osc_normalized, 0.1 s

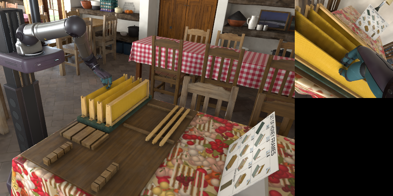R 374 278 907, 8 4 -100, 99 9 8, 0, tips 15 38 124, 23 54 125, 7 52 125, -10 43 56, -22 42 51. Base. Camera 1234 -802 1526, -41 79 -45, 88 48 5

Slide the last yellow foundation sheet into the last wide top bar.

[0.000, 0.000, 0.012, 0.000, 0.000, 0.000, 0.87, 0.000, -0.017, 0.001, 0.000, 0.014, 0.001, 0.001, 0.014, 0.001, 0.000, 0.000, 0.000, 0.000, 0.000, 0.000, 0.000, 0.000, 0.000]
